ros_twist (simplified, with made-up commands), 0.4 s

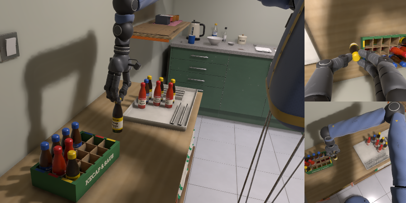R 710 -52 241, 1 8 -100, 19 98 8, 13, tips 0 -18 176, 15 18 178, -15 17 178. Base. Camera 288 879 663, 26 -88 -39, -95 -31 7

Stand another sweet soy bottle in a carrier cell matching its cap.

twist: {linear: {x: 0.011, y: 0.231, z: 0.000}, angular: {x: 0.00, y: 0.00, z: 0.11}}
gripper: {position: 0.000}
thumb: {thumb_x: 0.000, thumb_y: 0.000, thumb_z: 0.000}
index: {index_x: 0.000, index_y: 0.000, index_z: 0.000}
middle: {middle_x: 0.000, middle_y: 0.000, middle_z: 0.000}
cmd_vel: {linear: {x: 0.000, y: 0.000}, angular: {z: 0.000}}
